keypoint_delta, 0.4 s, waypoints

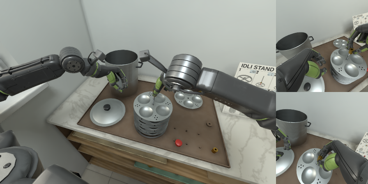R 74 325 352, -31 94 15, 43 0 90, 11, tips 15 33 124, 23 60 126, 6 57 125, -10 43 56, -22 42 51. L -68 340 394, 45 87 -20, -40 0 -92, 12, tips 15 -34 124, 24 -60 125, 6 -60 125, -10 -40 66, -22 -39 59. Base. Camera 1438, 0 68 73, 100 0 0

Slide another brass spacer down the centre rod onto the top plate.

R498509500505499511496499492t501506499i499495499m500497499r500500500l500500500 L501500499497499497501499505t500500500i500500500m500500500r500500499l500500500 B500500500
